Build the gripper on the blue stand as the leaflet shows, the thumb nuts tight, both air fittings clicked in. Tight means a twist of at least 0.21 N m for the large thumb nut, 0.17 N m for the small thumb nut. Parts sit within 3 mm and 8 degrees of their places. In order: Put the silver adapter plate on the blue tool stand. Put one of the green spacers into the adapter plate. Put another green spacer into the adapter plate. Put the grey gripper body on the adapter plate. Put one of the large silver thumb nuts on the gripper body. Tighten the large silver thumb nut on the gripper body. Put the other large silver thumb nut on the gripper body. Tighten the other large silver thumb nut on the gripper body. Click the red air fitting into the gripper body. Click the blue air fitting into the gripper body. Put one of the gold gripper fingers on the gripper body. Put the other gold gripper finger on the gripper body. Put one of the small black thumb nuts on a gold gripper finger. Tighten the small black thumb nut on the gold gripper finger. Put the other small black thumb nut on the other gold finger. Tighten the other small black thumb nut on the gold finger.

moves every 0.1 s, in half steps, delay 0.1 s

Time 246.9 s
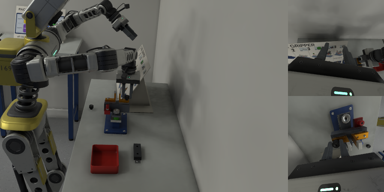C525 R494670605500600500400500496022e473600538 L499611666575564485481500402045e407607716

R499500502500500500504
R499500502500492500500
R500496500500454500500
R500490500500414500504
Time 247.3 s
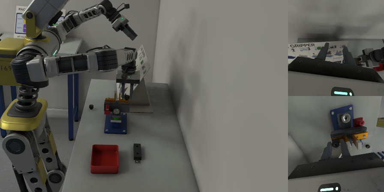C525 R494669606500600500401500483026e473601538 L499611666575564485481500402045e407607716

R501488498500394500500
R501490498500390500500
R500494500500390500500
R500496500500390500500
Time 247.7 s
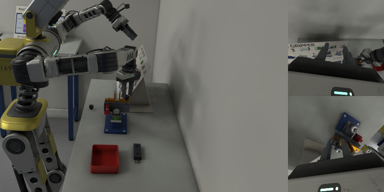C525 R494667606500600500443500418030e474602537 L499611666575564485481500402045e407607716

R500498500500390500500
R500500500500388500500
R500500500500388500500
R501500498501390498500
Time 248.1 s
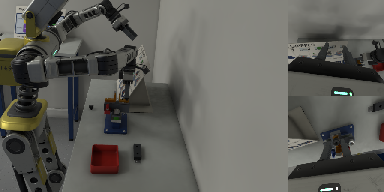C525 R494667606500600500511500401030e474604537 L499611666575564485481500402045e407607716

R501502498501390498500
R500502500500390500500
R499500502500390500500e501502503
R500500500500390500500
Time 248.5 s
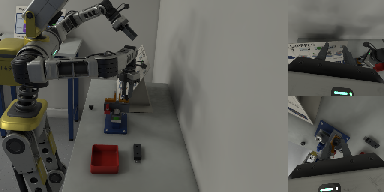C525 R494667606500600500579500439030e474606536 L499611666575564485481500402045e407607716

R500500500500390500500
R500500500500390500500
R500500500500390500500
R500500500500388500500
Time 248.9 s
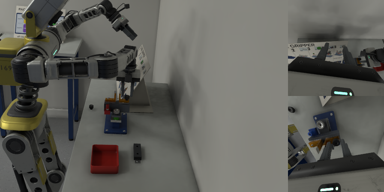C525 R494667606500600500599500516030e474606537 L499611666575564485481500402045e407606716

R500500500500388500500
R500500500500390500500
R500500500500390500500
R500500500500390500496
